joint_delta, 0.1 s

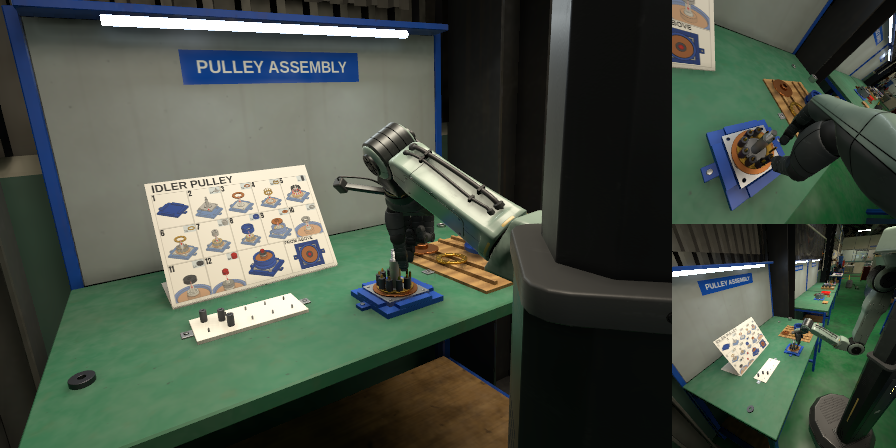R joints -57 -2 120 -35 -96 53, 403 290 87, 5 -1 -100, 99 -12 5, 11, tips 19 35 148, 21 78 150, 8 52 86, -13 49 77. Torso joints 736. Base. Camera -360 150 352, 91 34 -23, 33 -94 -7

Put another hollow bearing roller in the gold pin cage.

R480532530486439476501t500499500i500500500m500500503r500499502 B500500500
